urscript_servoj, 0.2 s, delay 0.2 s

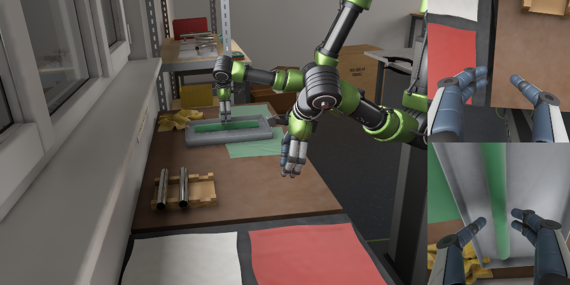R joints 7 18 87 -40 -97 -105, 569 -355 852, 0 0 -100, 1 100 0, 43, tips 0 -31 145, 12 29 147, -12 29 146. L joints 21 0 123 48 -115 89, 465 271 932, 27 0 -96, 0 -100 0, 39, tips 0 29 145, 12 -28 147, -12 -28 147. Torso joints 626. Base. Camera 669 1107 1370, -3 -92 -39, -100 6 -7
servoj([0.1277, 0.3113, 1.5269, -0.7015, -1.6957, -1.8293]) # right
rq_move(169) # right
set_thumb([0.000, -0.031, 0.145]) # right
set_index([0.012, 0.029, 0.147]) # right
set_middle([-0.012, 0.029, 0.146]) # right
servoj([0.3580, -0.0042, 2.1544, 0.8411, -2.0113, 1.5469]) # left
rq_move(175) # left
set_thumb([0.000, 0.029, 0.145]) # left
set_index([0.012, -0.028, 0.147]) # left
set_middle([-0.012, -0.028, 0.147]) # left
set_torso([0.626])
set_base([0.000, 0.000, 0.0000])

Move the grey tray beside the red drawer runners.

servoj([0.1277, 0.3205, 1.5659, -0.7064, -1.7340, -1.8617]) # right
rq_move(168) # right
set_thumb([0.000, -0.031, 0.146]) # right
set_index([0.012, 0.030, 0.146]) # right
rq_move(174) # left
set_index([0.012, -0.028, 0.146]) # left
set_base([0.000, 0.000, -0.0003])
